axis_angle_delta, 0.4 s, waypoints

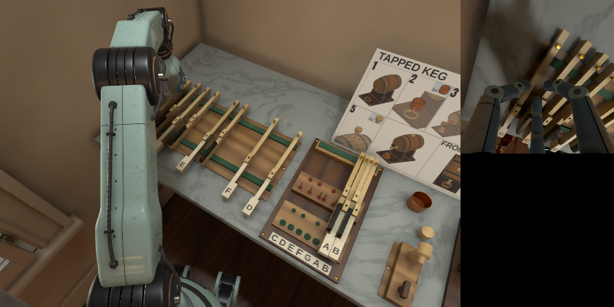R 609 170 57, 0 0 -100, -38 -93 0, 26, tips 0 -21 146, 18 11 146, -18 10 146. Base. Camera -52 -169 743, 54 12 -84, 17 -98 -2

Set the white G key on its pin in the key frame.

position: 0.1 0.1 -3.6; rotation: -0.04 0.08 -1.00 0.5; gripper: 2.6; thumb: 0.0 -0.1 0.0; index: 0.0 0.1 0.0; middle: 0.0 0.0 0.0
base: 0.0 0.0 0.0
